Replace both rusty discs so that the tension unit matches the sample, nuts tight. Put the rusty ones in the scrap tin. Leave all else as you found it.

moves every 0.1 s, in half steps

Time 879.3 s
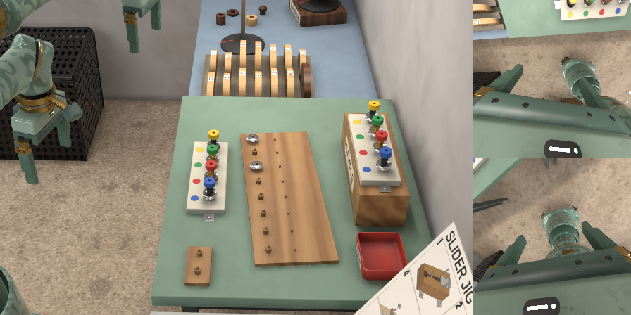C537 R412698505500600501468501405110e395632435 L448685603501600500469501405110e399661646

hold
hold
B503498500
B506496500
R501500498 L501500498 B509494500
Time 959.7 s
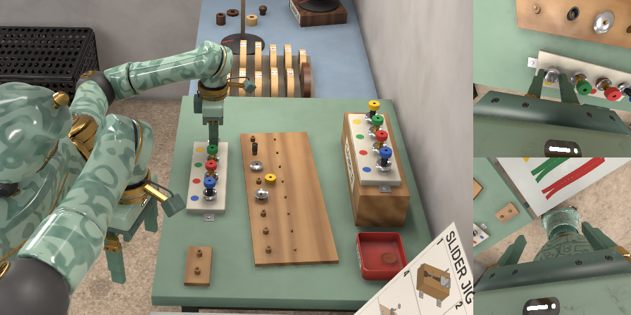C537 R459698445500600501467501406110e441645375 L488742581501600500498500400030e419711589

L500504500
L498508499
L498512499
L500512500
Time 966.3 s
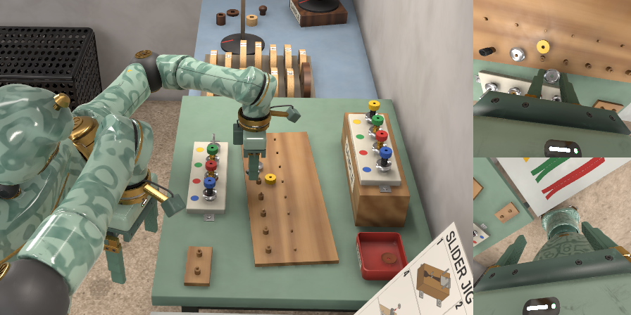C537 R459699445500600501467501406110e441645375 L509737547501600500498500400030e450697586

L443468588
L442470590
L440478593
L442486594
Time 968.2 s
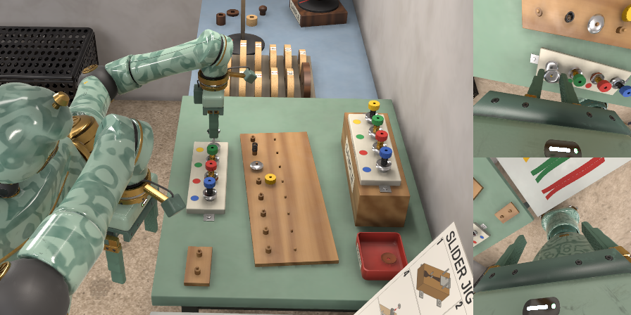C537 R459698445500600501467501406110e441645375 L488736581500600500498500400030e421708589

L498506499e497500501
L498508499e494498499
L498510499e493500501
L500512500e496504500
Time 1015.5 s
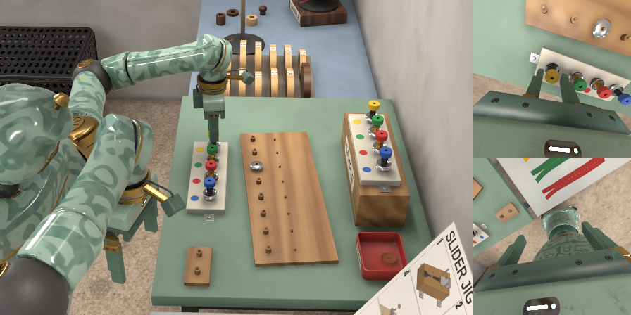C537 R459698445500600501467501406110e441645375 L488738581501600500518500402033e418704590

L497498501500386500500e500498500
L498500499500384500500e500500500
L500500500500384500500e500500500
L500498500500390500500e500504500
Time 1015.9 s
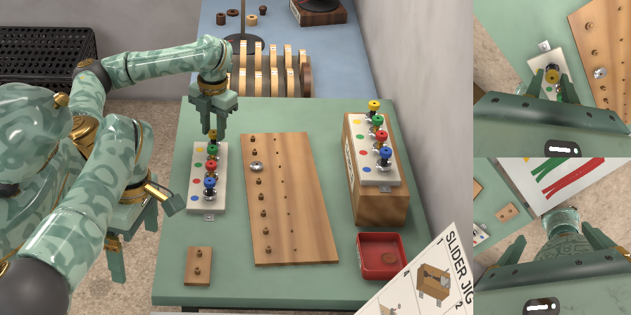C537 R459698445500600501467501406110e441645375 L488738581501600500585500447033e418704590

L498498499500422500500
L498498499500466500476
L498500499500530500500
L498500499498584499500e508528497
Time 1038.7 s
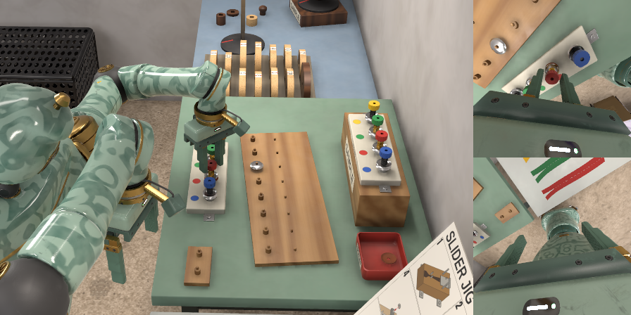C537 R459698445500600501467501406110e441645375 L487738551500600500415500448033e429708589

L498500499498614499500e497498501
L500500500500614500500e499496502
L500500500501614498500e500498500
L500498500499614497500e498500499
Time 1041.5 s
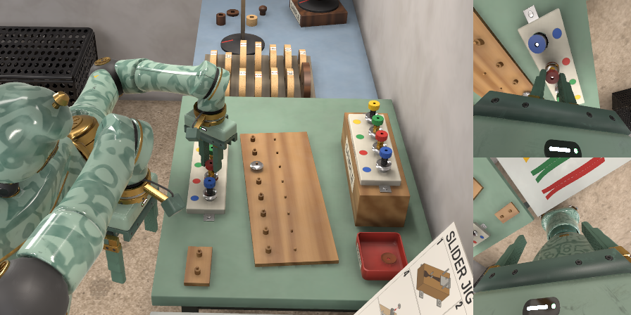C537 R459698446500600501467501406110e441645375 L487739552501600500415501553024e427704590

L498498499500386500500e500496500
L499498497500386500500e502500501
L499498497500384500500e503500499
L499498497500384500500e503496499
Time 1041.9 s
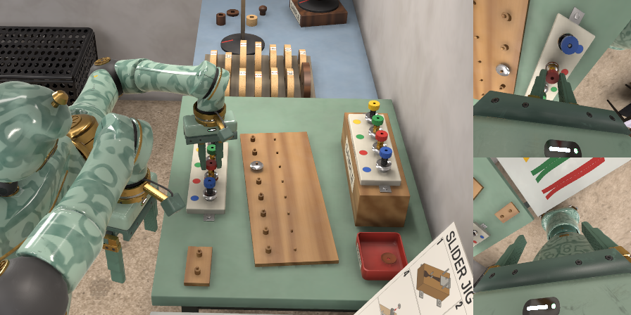C537 R459698446500600501467501406110e441645375 L486739552501600500404501473024e427704590

L499498497499386502500e502500501
L499498497499386502500e505500498
L499498497500386500500e505498498
L501498498500386500500e502500501
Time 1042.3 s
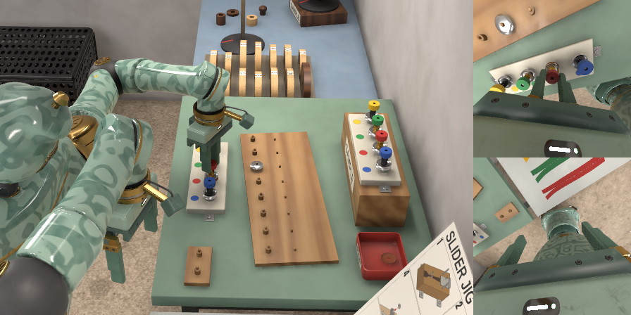C537 R459698446500600501467501406110e441645375 L486739551500600500455500411024e427703590

L501498498500384500500e503498499
L501498498500386500500e502496501
L501498498500386500500e503500499
L501498498500386500500e499504502
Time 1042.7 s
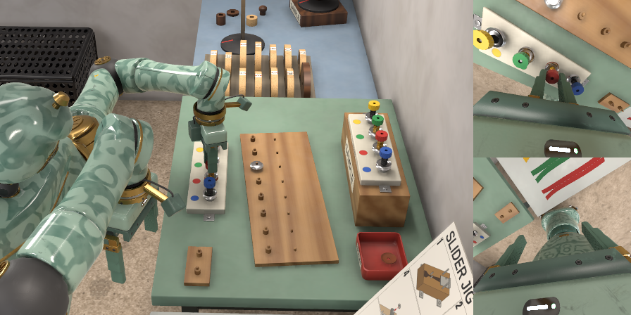C537 R459698445500600501467501406110e441645375 L486739551500600500536500407024e427703590

L500498500500388500500
L500498500500392500500e497490501
L500498500500420500500
L500498500500458500500e503504499
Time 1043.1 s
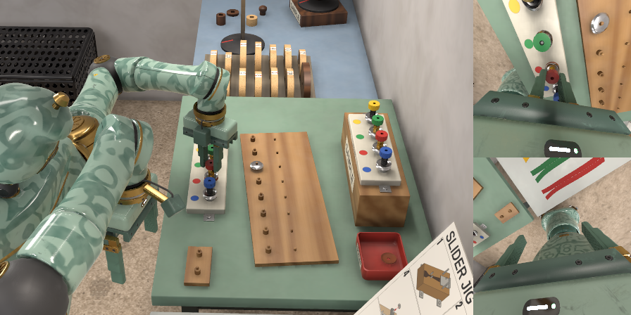C537 R459698445500600501467501406110e441645375 L486739551500600500589500454024e427702590

L500498500500484500500
hold
hold
L500500500500546500510
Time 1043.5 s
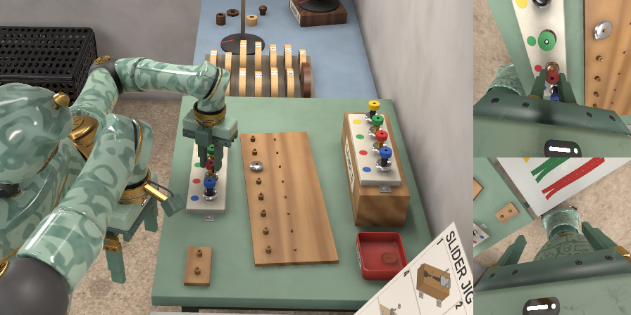C537 R459698445500600501467501406110e441645375 L486739551500600500592499460024e427703590

L500500500500592500509
L500500500500614500500
L498498499500616500500
L498498499500614500500
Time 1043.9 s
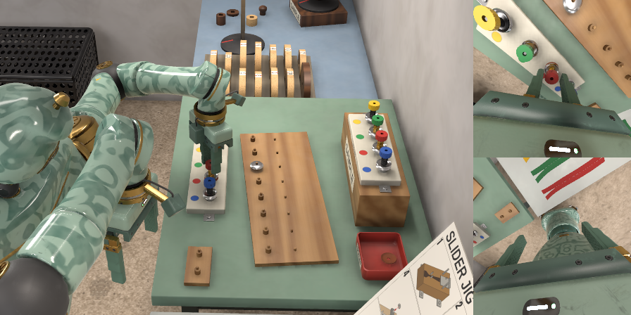C537 R459698445500600501467501406110e441645375 L487739551500600500541500409033e428706590

L498498499500612500500e503508499
L500500500500614500500
L498500499500614500500e503502499
L500498500498616499500e500498500
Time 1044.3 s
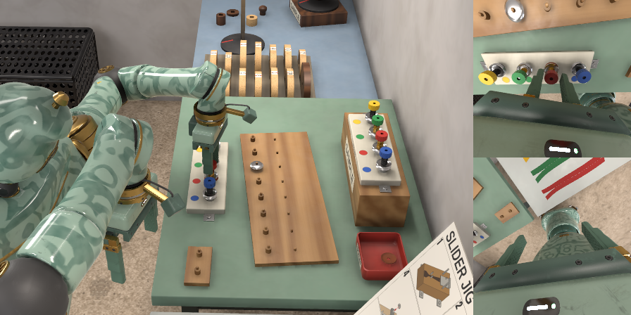C537 R459698445500600501467501406110e441645375 L487738551500600500461500408033e429708589

L499498502500614500500e500496500
L499498502500614500500e503502499
L498498499500614500500e499498502
L500498500498614499500e497500501
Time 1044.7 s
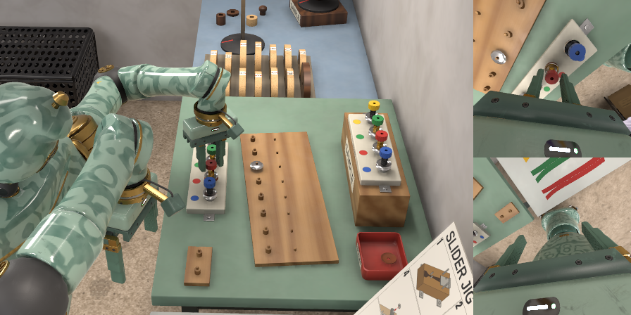C537 R459698445500600501467501406110e441645375 L486738551500600500406500466033e429708589

L500498500498614499500e500498500
L500498500501614498500e503500499
L500500500501614498500e500502500
L498500499500614500500e500502500
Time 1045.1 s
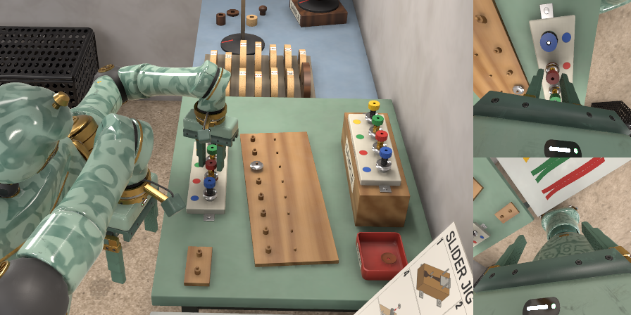C537 R459698445500600501467501406110e441645375 L487738551500600500411500546033e429708589

L497498501498614499500e498502499
L500498500498614499500e500500500
L500498500500614500500e499496502
L500498500500616500500e502496501
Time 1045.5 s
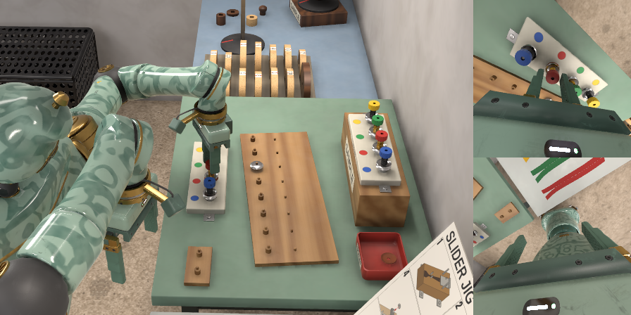C537 R459698445500600501467501406110e441645375 L487738551500600500474500597033e429708589

L499498502499614497500e496500500
L499500502498614499500e495502502
L498498499500614500500e503500499
L499498497500614500500e502502501
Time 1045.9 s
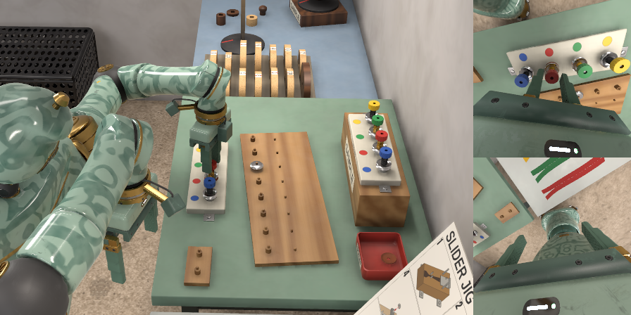C537 R459698445500600501467501406110e441645375 L487738551500600500553500585033e429708589

L500498500498610499500e500502500
L499500502498578499500
L500498500500534500477
L498498499500470500500
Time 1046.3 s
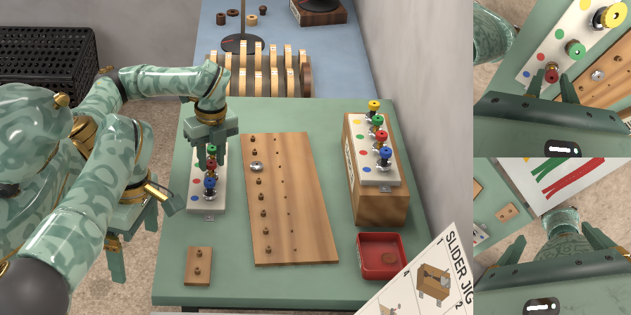C537 R459698445500600501467501406110e441645375 L487738551500600500590500544031e429708589

L498498499502418501500
L499498502503390499500
L499498502503384499500
L499498502500384500500
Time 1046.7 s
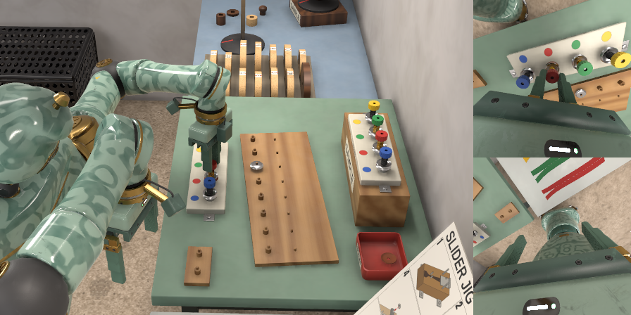C537 R459698445500600501467501406110e441645375 L487738551500600500541500591024e428704590

L497498501500386500500e495492502
L497498501502386501500e503502499
L498498499500386500500e503504499
L498498499500386500500e503502499
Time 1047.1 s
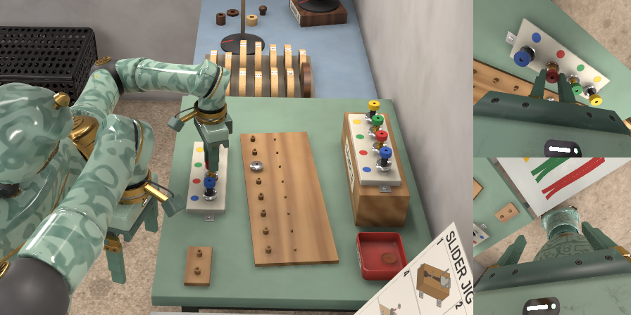C537 R459698445499600501467501406110e441645375 L487738551501600500461501592024e427703590

L498498499502388501500
L498498499502386501500e502496501
L498498499500384500500e503504499
L498498499499386502500e503504499
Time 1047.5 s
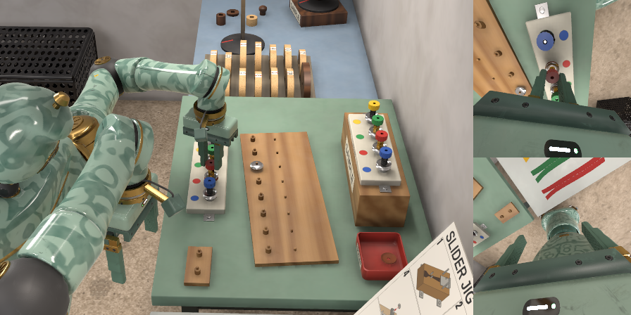C537 R459698445499600501467501406110e441645375 L487738552501600500406501534024e427703590

L499500497499384502500e502498501
L499500497500384500500e503500499
L499500497500386500500e500498500
L499500497499388502500e503496499
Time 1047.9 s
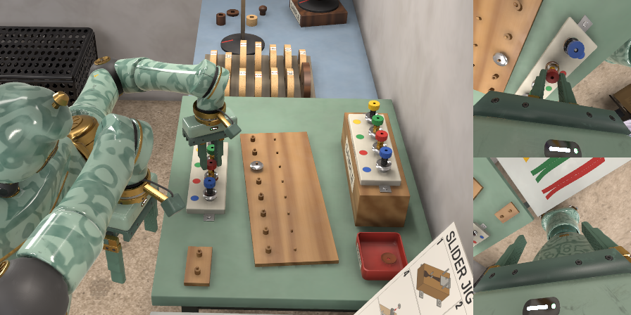C537 R459698446500600501467501406110e441645375 L486738552501600500412501453024e427703590

L499500497499386502500e502502501
L499500497499386502500e502506501
L501500498500386500500e503498499
L501500498500386500500e499500502
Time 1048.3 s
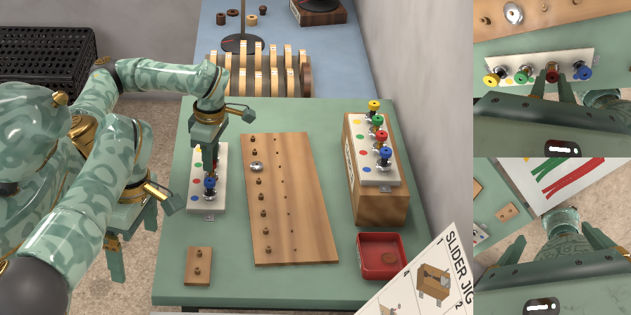C537 R459698446500600501467501406110e441645375 L486738551500600500474500403024e428703590

L501500498500386500500e503500499
L501500498500384500500e499502502
L501500498500386500500e503500499
L500500500500386500500e497498501
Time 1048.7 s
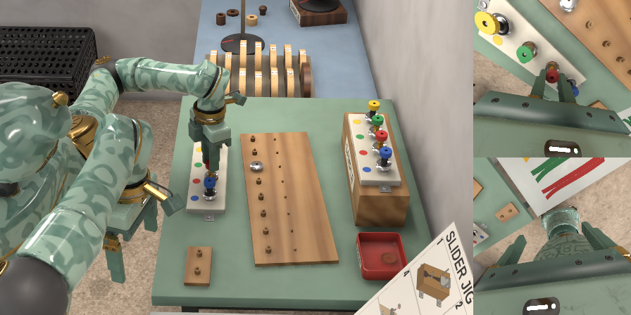C537 R459698445500600501467501406110e441645375 L486738551500600500554500416024e428703590

L500500500500392500500e495496502
L500500500500422500500
L500500500500456500500
hold
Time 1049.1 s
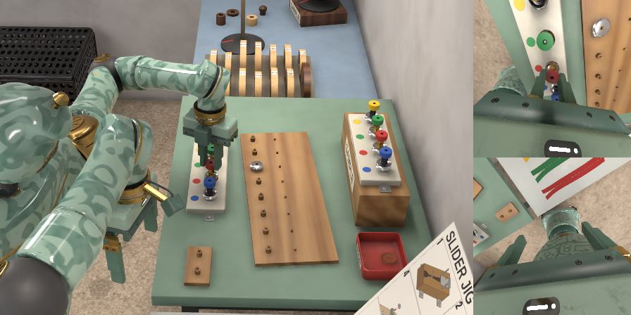C537 R459698445500600501467501406110e441645375 L486738551500600500591500458024e427701590

hold
L500500500500500500500
hold
L500500500500508500510
L500500500500546500509
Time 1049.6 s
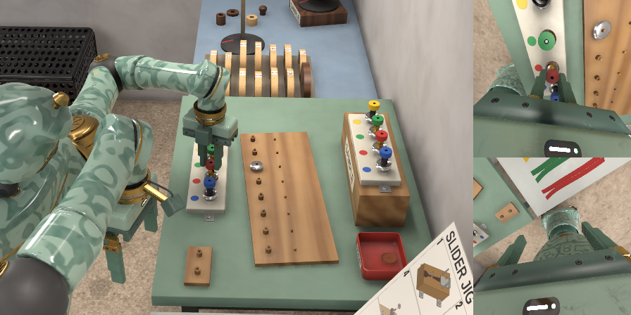C537 R459698445500600501467501406110e441645375 L486738551500600500591500458028e427701590

L500500500500588500500
L498500499498610499500e507528499
L498500499498614499500
L500500500500614500500
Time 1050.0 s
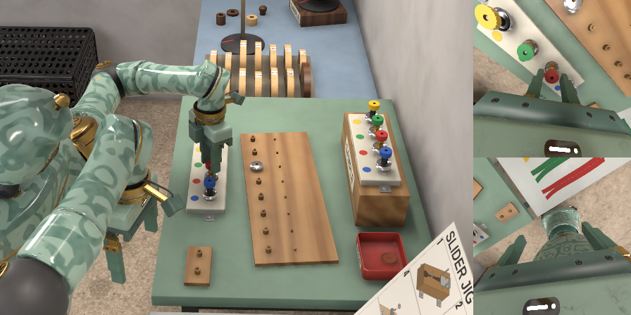C537 R459698445500600501467501406110e441645375 L486738551500600499542499409033e428706590

L500498500500616500500
L498498499500616500500e505504498
L500500500501614498500e497496501
L498500499500614500500e496494503
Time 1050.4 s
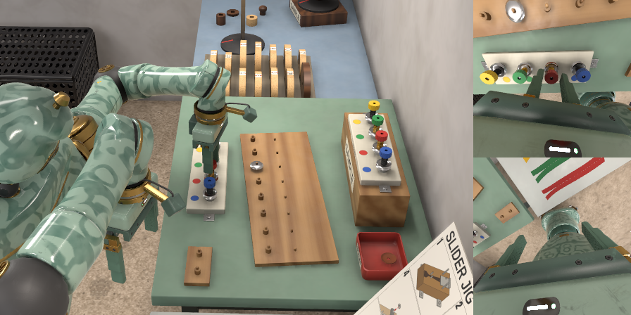C537 R459698445500600501467501406110e441645375 L487738551500600500461500408033e429708589

L497500501500614500500e497500501
L500498500500614500500e503502499
L500498500498614499500e500502500
L500498500498614499500e500500500
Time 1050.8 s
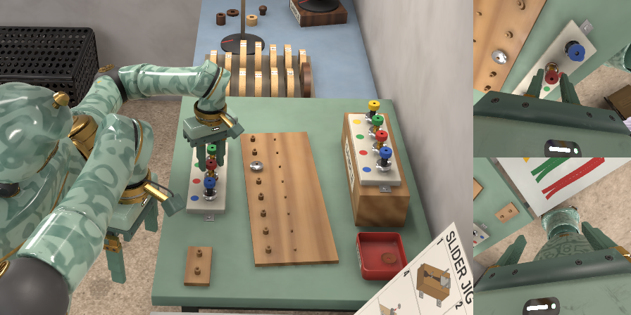C537 R459698445500600501467501406110e441645375 L487738551500600500406500466033e429708589

L499500502501614498500e495498502
L499500502501614498500
L498500499500616500500e503502499
L500498500500614500500e499496502
